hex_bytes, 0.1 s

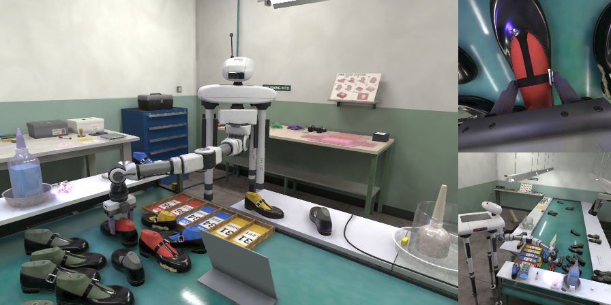R -413 571 1037, 1 100 0, 66 0 75, 64. Base. Camera 1326, 0 24 97, 100 -2 0

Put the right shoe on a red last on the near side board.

7D98216F38098037BA82F800800800
